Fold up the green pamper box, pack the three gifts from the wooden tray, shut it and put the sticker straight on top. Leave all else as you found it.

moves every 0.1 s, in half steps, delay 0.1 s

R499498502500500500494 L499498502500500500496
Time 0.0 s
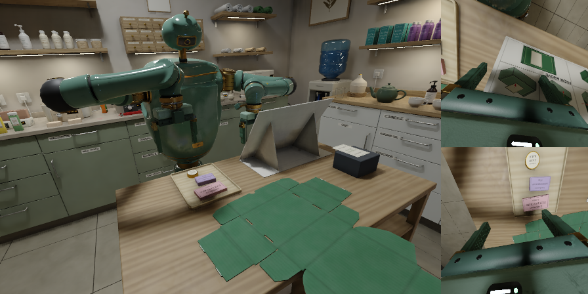C523 R466562406501600500583499556110e394515393 L536583469499600501583500556110e586533520

R510496507511512501500 L496476507
R528490521528532503493 L491440513500500500477
R539486529538546504500 L506412519500524500500
R541486530540550505494 L534398526500558500484
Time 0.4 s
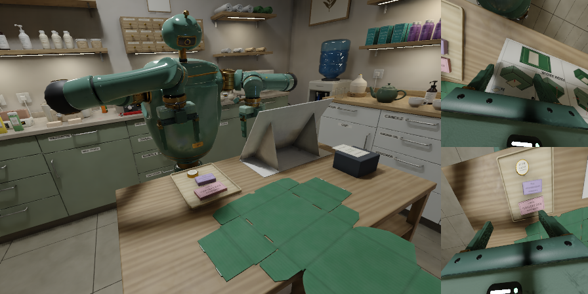C523 R470560409500599514590494542097e397516393 L535574470500600501584500554083e586528520

R544486529540550505500 L553402533500582500500e511466559
R544484529541548503493 L560418537501592498495
R544484529543548504500 L561440539501594498500
R545484527541548503494 L556460539501594498494
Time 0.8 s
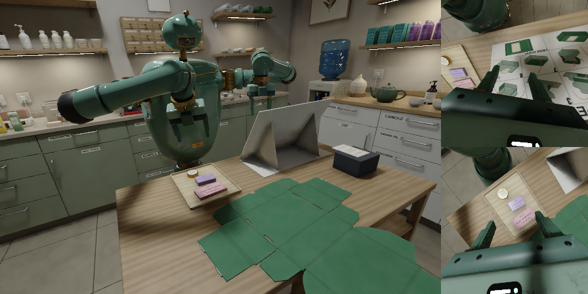C523 R480557415508590543599490503084e404523392 L546555478500600499600500495062e588519531

R546482528541548503500 L556472539502594496500e499490564
R547480526541550503494 L559474543504594497494e494478569
R546482523540548505500 L556476544503592499500e492484570
R546482523540548505493 L556480544501592498500e490498564
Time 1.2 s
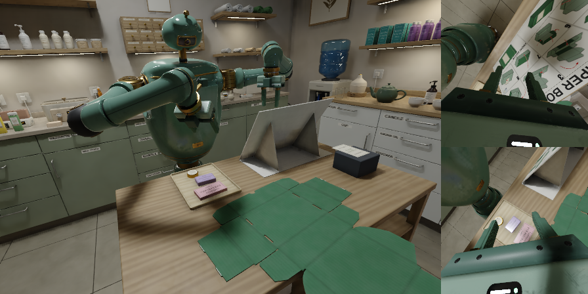C523 R490553421524573563594499465072e407533392 L558548486500600500573500432050e588517546

R549482522541550503500 L557484542501594494500e489504557
R549480522541550503494 L553486538499592488495e487504552
R547480522541550503500 L551488537497590483500
R548480520541550503493 L550490539497592483500
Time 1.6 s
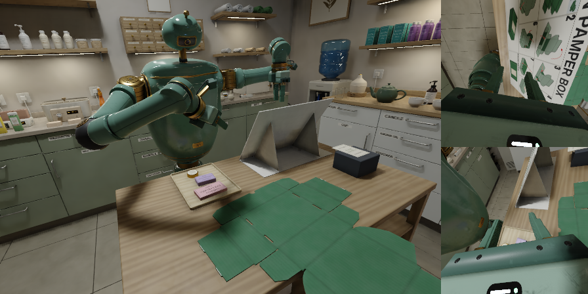C523 R500548425547553570575519436059e407544394 L570545495504600497512497401045e585517559

R549482518541550503500 L550490539497592483500
R549486518541548503500 L548490538497592483495
R554492527535542502500 L548492538497594483500
R564500537522530500500 L548492538497592483500
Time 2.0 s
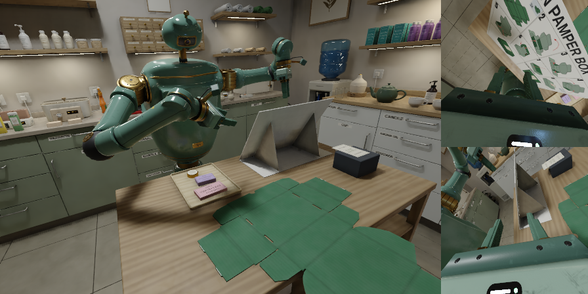C523 R511545429570534563548544424052e406555398 L580543503511599488445497416040e580519572

R576512549512516499500 L536492527497568487500
R580524558503506499497 L514496512498530495500
R562524547500502500497
R525510522
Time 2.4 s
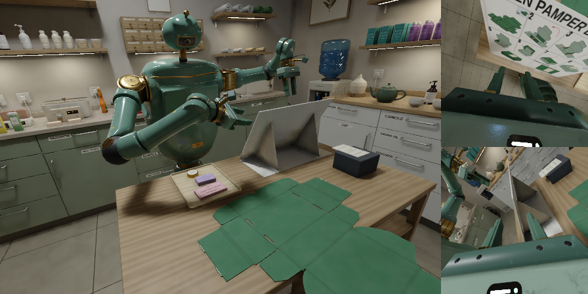C523 R527548440576529558539551423049e417561402 L586542507512598482417500444040e574518582

R504502506 L497498501
hold
R499500502498500499500
hold
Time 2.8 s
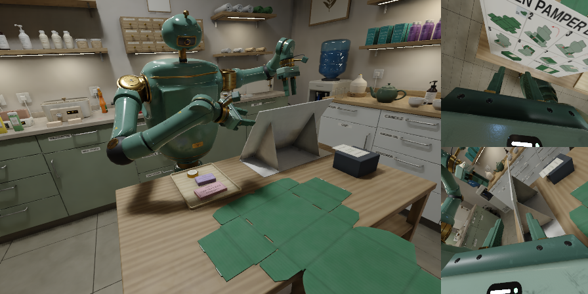C523 R529549441576530558539551423049e421562403 L586542507512597482417500444040e574518582

hold
hold
hold
R540512527500500500493
R578526550500500500491
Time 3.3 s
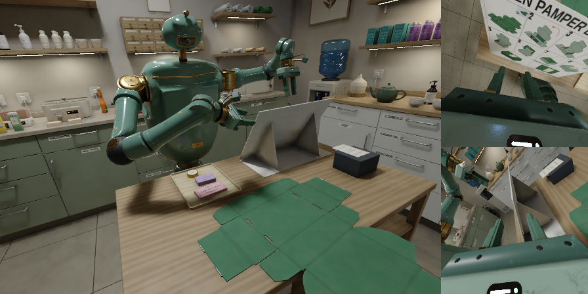C523 R530549442576530558539550423049e420562403 L586542507512597482417500444040e574518583

R577526552
R548518538498500499478e548512524
R520508519
R505502507500502500482
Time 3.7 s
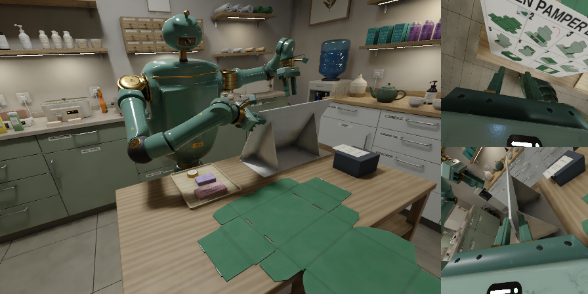C523 R543554451576530558540550423018e434564408 L586542507512598482417500444040e574518582

R502500501
hold
hold
hold
R500478500
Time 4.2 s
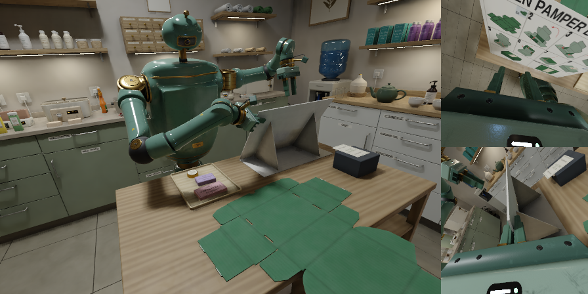C523 R544554452576529558539551423003e435565409 L586542507512597482417500444040e574518582

R500454500
R500436500
R499434502504500493500
R499456502
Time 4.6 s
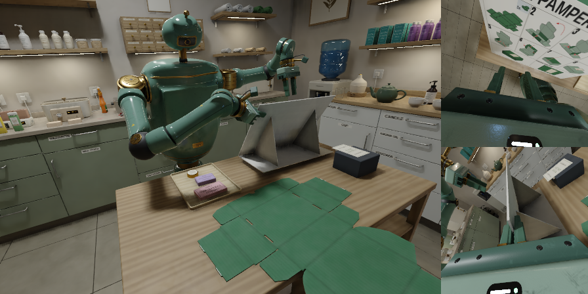C523 R544547451575532557538550422003e437559406 L586542507512597482417500444040e574518582

hold
hold
hold
R480496490
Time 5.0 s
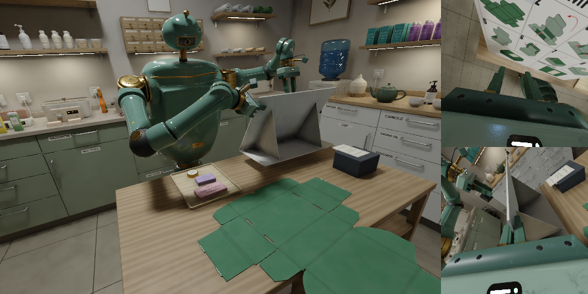C523 R544541452576530558539550422002e438557405 L586542507512598482417500444040e574518582

R461496480
R439496465
R425498453
R422498445
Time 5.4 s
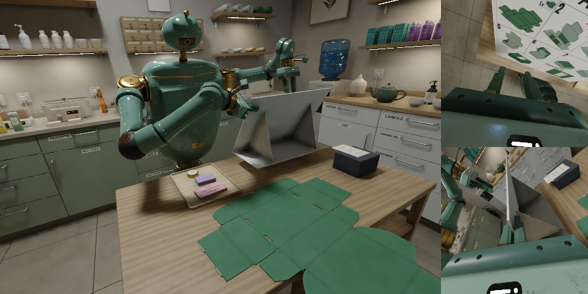C523 R534541445576530558539550423003e430558403 L586542507512597481417500444040e574518582

R423498444504502497500
R425496440504506497500
R429498437502508496500
R430498434502512496500
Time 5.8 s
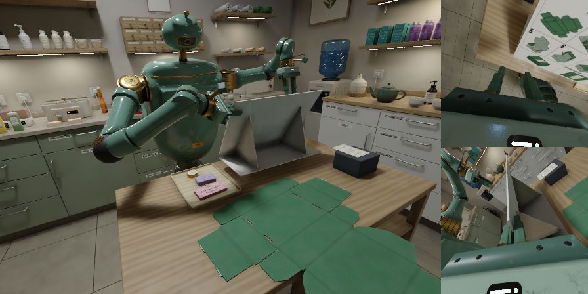C523 R517541432577530556537550422003e412558400 L586542507512597481417500444040e574518583

R431498432501514498500
R432496430501516498500
R435496429502520496500
R435498425502522496500
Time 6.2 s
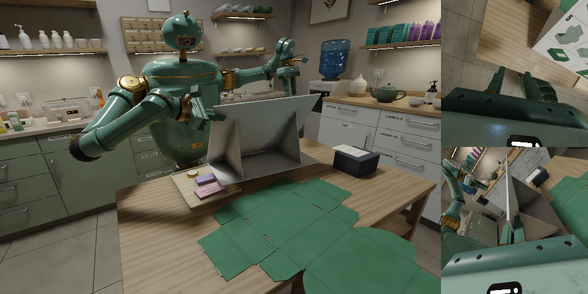C523 R502541417583530547528550418003e394557401 L586542507512597481417500444040e574518583

R435498425501524498500e426488523
R437498426501526498500e432486524
R437498426501526498500e433482527
R437498426501526498500e437478527
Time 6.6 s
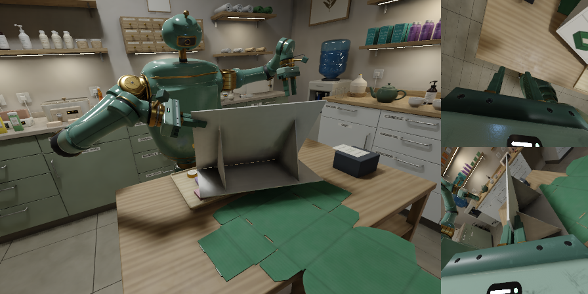C523 R488542400591529531513550414003e377554406 L586542507512597482417500444040e574518583

R436496423501530498500e438474529
R437498426501530498500e442472531
R437498426501530498500e449470530
R438498428501530498500e454470529
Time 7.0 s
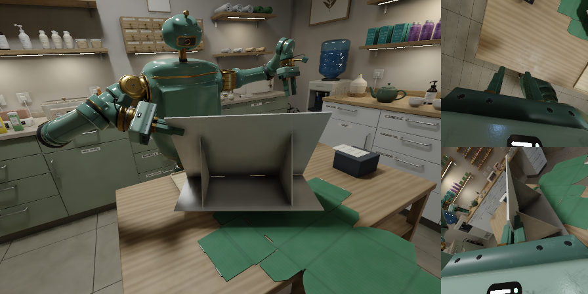C523 R474541384595529510493550414003e363548412 L586542507512597481417500444040e574518583

R438498431501528498500e457466528
R437498435501528498500e461466528
R434496435498530499500e468476529
R433496437498528499500e476490526
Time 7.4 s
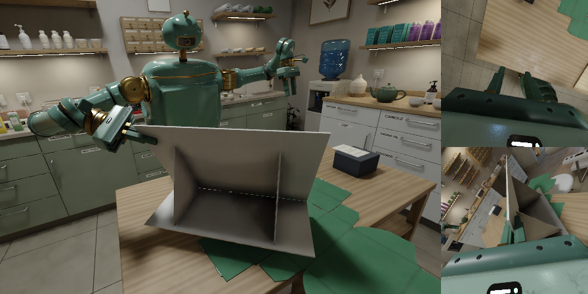C523 R460542368595530488474551418003e353540418 L586542507512597482417500444040e574518583

R429496437499528497500e482512527
R424498437500528496500e486528529
R421498440500528496500e490536529
R417496443500526496500e494536526
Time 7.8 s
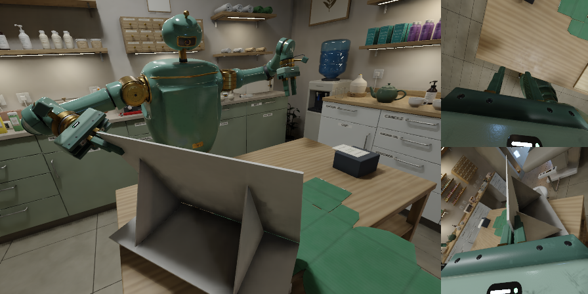C523 R444542354590531468456551426003e348539424 L586542507512597482417500444040e574518582

R416498449498524495500e495534524
R432508461498520495500e495532524
R450518475498514495500e499532520
R472530488e504532515
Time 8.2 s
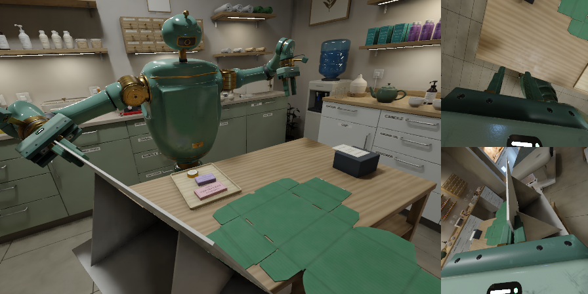C523 R428543344583531453444551434003e347544429 L586542507512597482417500444040e574518582

R490542497e505530512
R500540500499500497500e504526509
R502532501e505522507
R501520503e504516506
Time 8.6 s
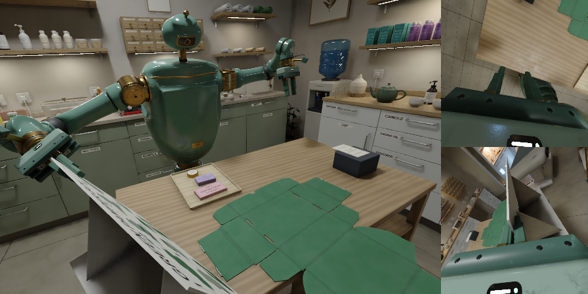C523 R426552343582530452444551435003e347549432 L586542507512598482417500444040e574518583

R498512504e504514506
R499506502497500496500e503512504
Re502506501
hold
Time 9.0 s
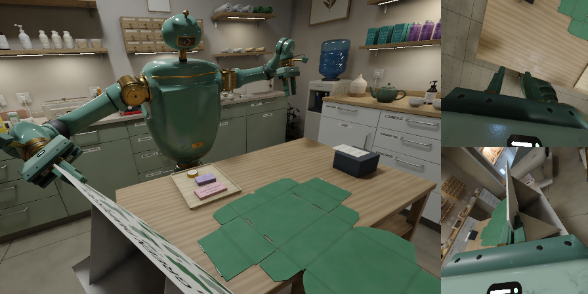C523 R426555343583529452444551434002e347552432 L586542507512598482417500444040e574518583

R499496502498500499500
L493504496
R499500502 L464522469504502502500
R500502500500500500513 L434542440507504504497
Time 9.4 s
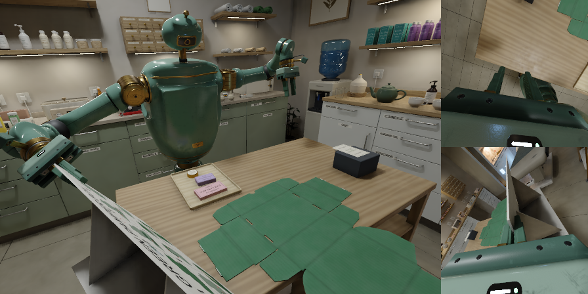C523 R426554343583530452444550434002e347551432 L585543506512598482417500444040e574518582

L424550424506506505500
R500500500500500500520 L423552417508506506500e548514396
L421552420508506506500
R494496504498500499508 L413552423506506505500
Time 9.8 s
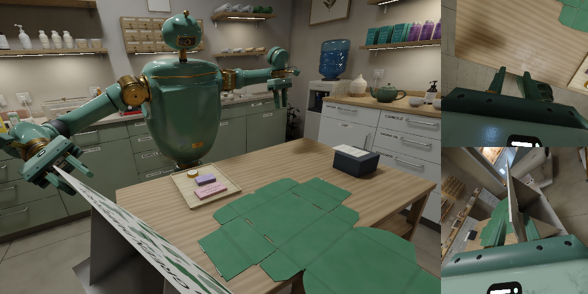C523 R426555343583530452444550434036e347551432 L569554489508599488415501448037e583521565

R468486520 L411554428508506506500
R439476537500500500500 L411552433508506506497
R423470546 L405552439506504505500
R425468552502498501500 L404552443506504505500
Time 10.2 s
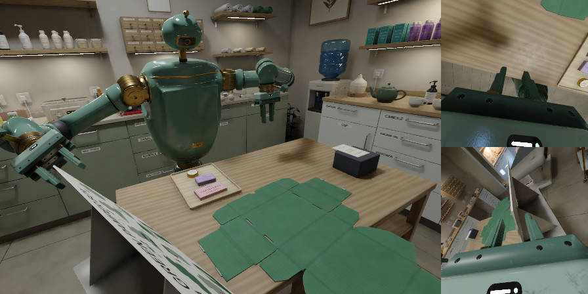C523 R417551348582529451443550434044e345554438 L550566474504600495413501451034e588525538

R461464561503494504500 L405552439505506507500
R505460570502488505500 L407556435505504507500
R560462568504482506500 L409556436503502504500
R600468564504480509497 L411556437
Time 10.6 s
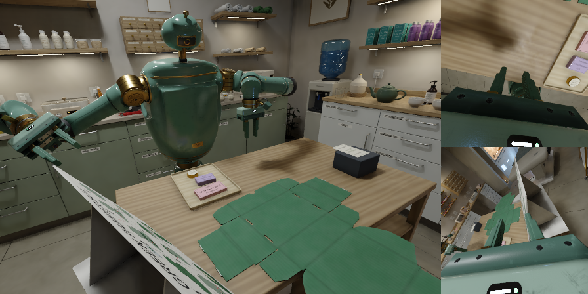C523 R412543362584532456446549432044e342555447 L530578461500600501411501454034e583532511

R619478558506478510500 L411556437e438550410
R626488552504478509500 L409558436e430554418
R627496546504478509500 L412556435e424552428
R630502543504478509495 L418552441
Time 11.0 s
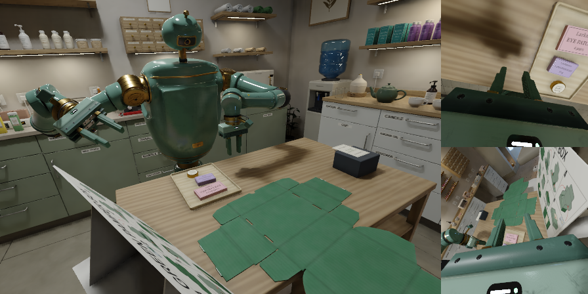C523 R438539373587540471453548426041e342546438 L511590447500600501411501454034e570542491

R631504541504478509500 L449532463
R630504541504480509497
R628502540504480509500e581346415 L500502500
R626504539504480509497 L502500501
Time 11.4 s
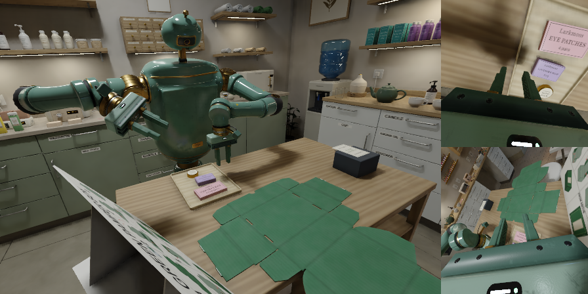C523 R466540381587547487462548421033e350520419 L502596440500600501411501454034e559548482

R627506537505480507500
R621504536504482506500
R576502527503488504500
R526498511
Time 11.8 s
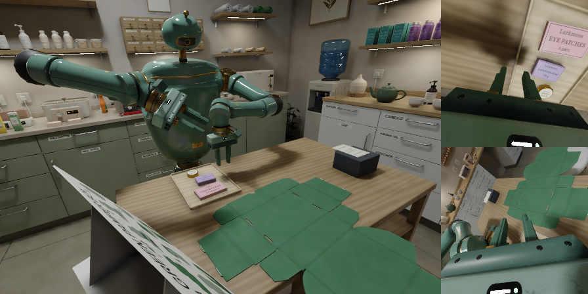C523 R493541389585553501470548417030e375497404 L502596440500600500411500454034e559548482

hold
hold
L498536499
L496568498
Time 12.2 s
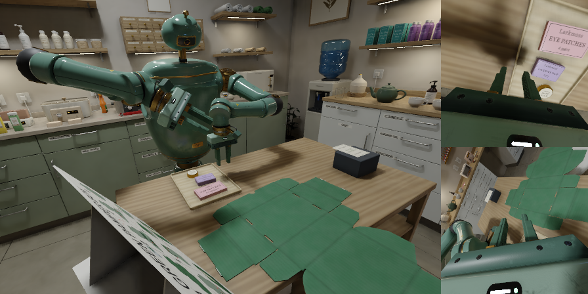C523 R494541390585553501471549417030e378496403 L502597440500600500411500454034e559548482

L496562500
L497540501
L499520502
R499500502
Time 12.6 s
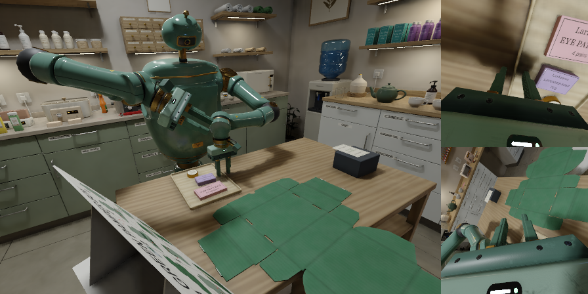C523 R494541390585553501471549417030e378496403 L501609440500600500411500454034e557557485

hold
hold
L500502500
L500506500
L500506500
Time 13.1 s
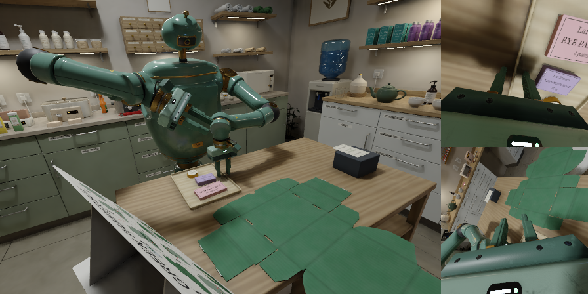C523 R494541390585553501471549417030e378496403 L501609440500600500411500454034e556557485

hold
hold
L500502500501500498482
L500496500501500498466
hold
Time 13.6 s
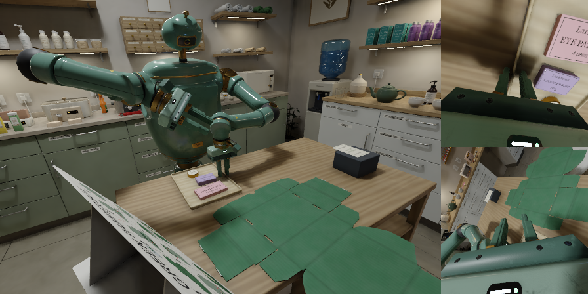C523 R494541390585553501471549418030e378496403 L501609440500600500411500454008e556557485

L501496503
hold
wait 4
L499496502
hold
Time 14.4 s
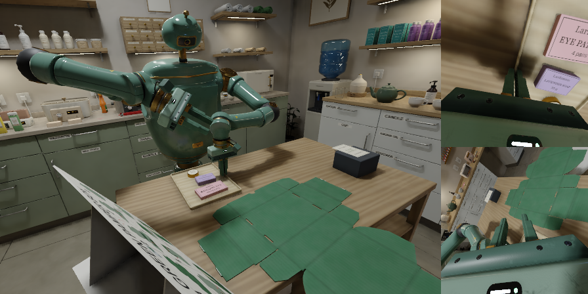C523 R494541390585553501471549417030e378496403 L501609440500600500411500454004e557557485

hold
hold
L492498507499494502500
L485498517499488502500
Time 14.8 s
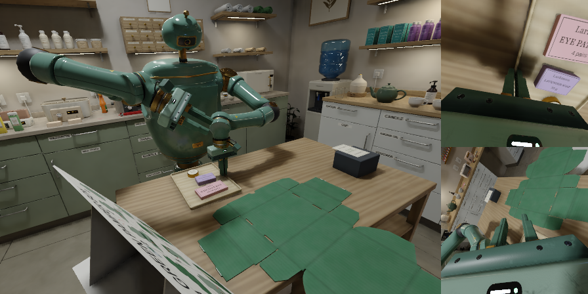C523 R494541390585553501471549417030e378496403 L501609440500600501411501454004e557557484

L478498522499484502500
L474496525499482502500e495504497
L470496528499478502500e491502496
L468496529500478500500e490500493
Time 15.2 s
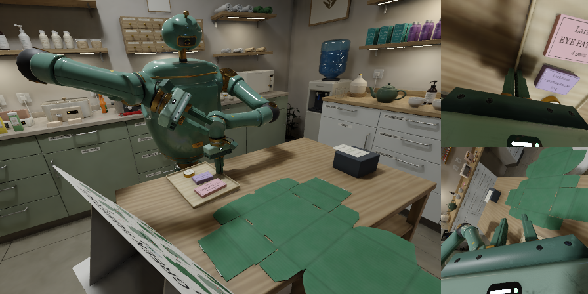C523 R494541390585553501471549417030e378496403 L496609445500600500418500442004e556557484

L466496528500478500500e489498490
L469498527499480502500e491498491
L476498521499484502500
L480496517499488502500
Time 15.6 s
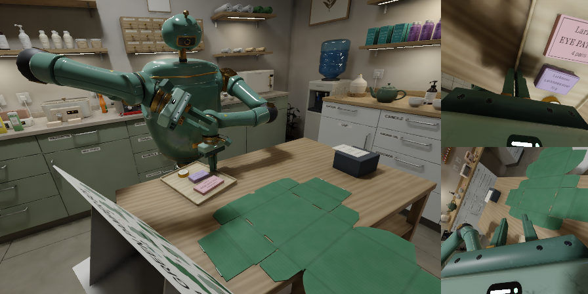C523 R494541390585553501471549418030e378496403 L490609451500600500429500430004e554557482

L488496510
L496498503499498502500
hold
hold
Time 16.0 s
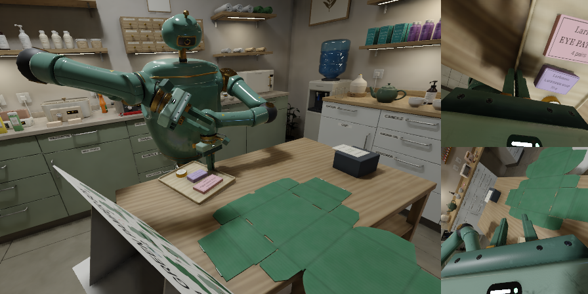C523 R494541390585553501471549417030e378496403 L488609452500600500432500427004e553556481

L499498502500500500528
hold
hold
L500500500
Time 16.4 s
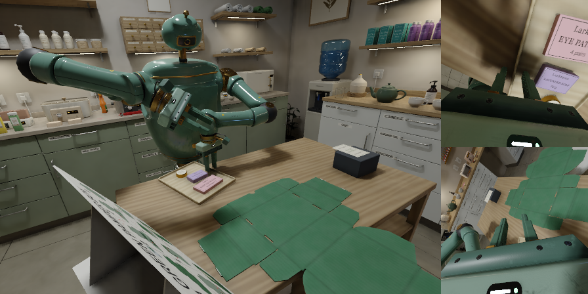C523 R494541390585553501471549417030e378496403 L488608452500600500432500427032e553556481

L504492497
L522454487496504498500
L547418474492510494494
L574414459488518489500
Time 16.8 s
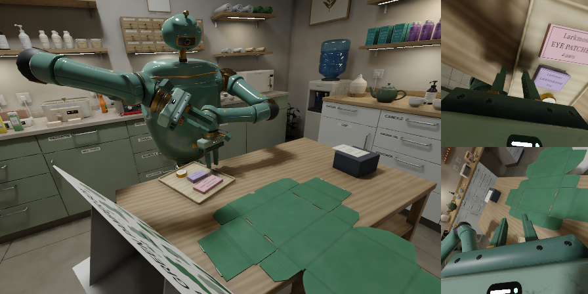C523 R494541390585553501471549417030e378496403 L491602450501600498430499428030e555553481

L596422447486522488497e550452525
L604428445484524487500e549468536
L604430445484524487496e545472536
L606430441484524487500e538476535
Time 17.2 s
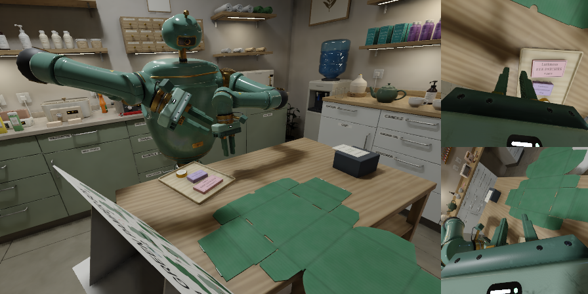C523 R494541390585553501471549417030e378496403 L511585439508599486419498441019e565541485

L603430442484524487497e532484534
L602430444482524487500e525490530
L596434447484522487500e521494526
L558462469491512491500
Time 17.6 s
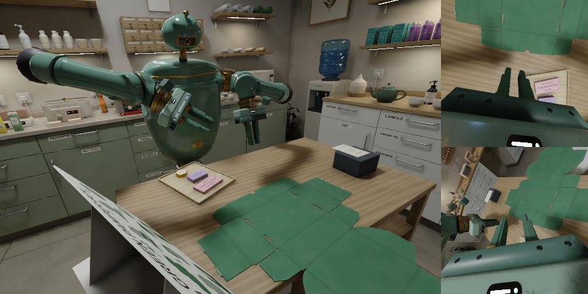C523 R494541390585553501471549417030e378496403 L533570427512595472410499457016e572537492

L521486490496504496500
hold
L497500501
B500500501
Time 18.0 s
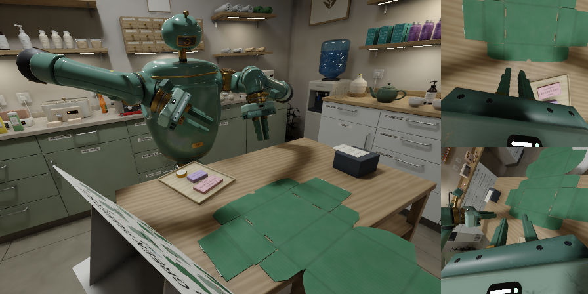C523 R494541390585553501471549417030e378496403 L538566424514594469408500461016e574537494

B501500511
B503501528
B505501544
B506501550
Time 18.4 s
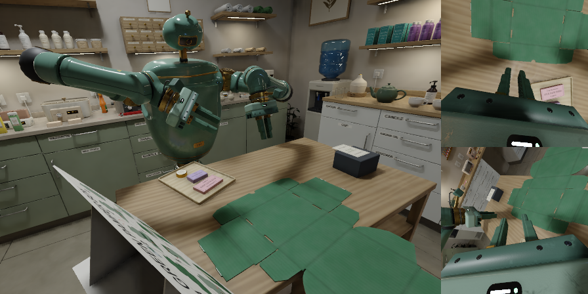C523 R501541392585552506476549416030e383496400 L544566428516594469410500456016e575537499

B505501547
B503501533
hold
hold
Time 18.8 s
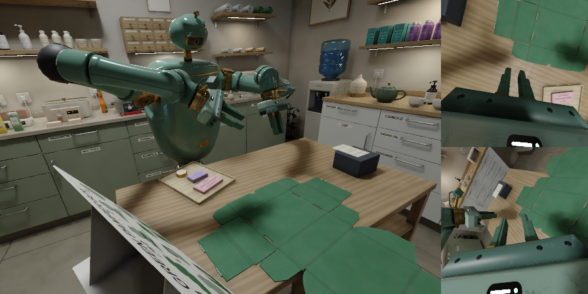C523 R518541398583553516486549414030e401496391 L556566439519594471416500445016e578537514

hold
hold
hold
hold
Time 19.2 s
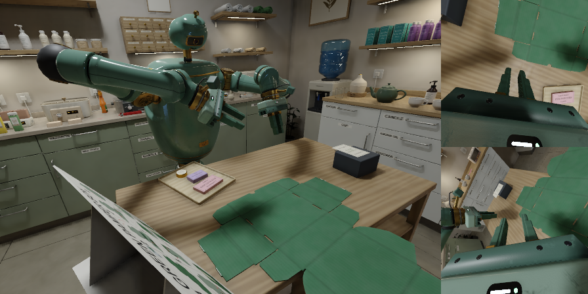C523 R518541398584553516486549414030e402496391 L556566439519594471416500445016e579537515

hold
hold
R498498499
R496494495500502497500
R491488488501504496500e488494506
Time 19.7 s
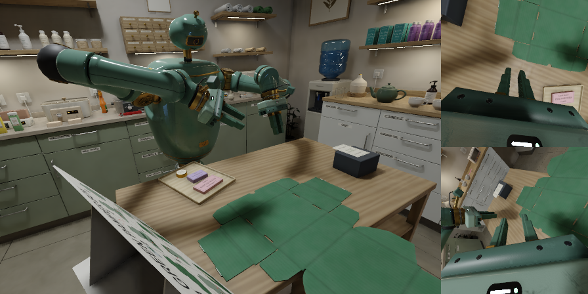C523 R518541398584553516486549414030e402496391 L556566439519594471416500445016e579537515

R488482483499506494500e481492508
R485478476499508492500e476496509
R480474470498510489500e470494513
R476468465500512487500e465492517
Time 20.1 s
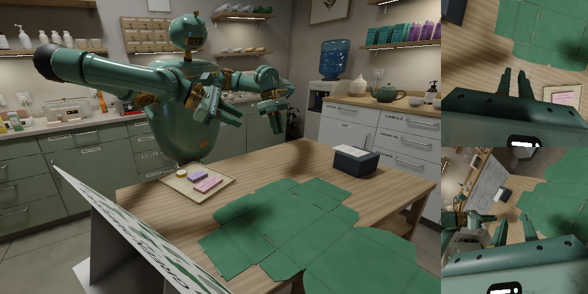C523 R515538394586549512484549414030e398495393 L556566439519594471416500445016e579537515

R473464460501516486500e461494519
R469462455500518483500e458500519
R464458451501520478500e454506521
R461458449501522478500e452512521
